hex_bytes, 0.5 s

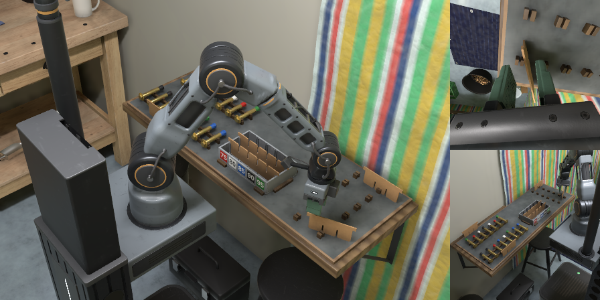R 250 1109 1087, -1 100 0, 43 0 90, 30. Base. Camera 1216, 1 65 76, 100 -1 0

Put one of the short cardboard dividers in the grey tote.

7E8812974800800800B96800800800
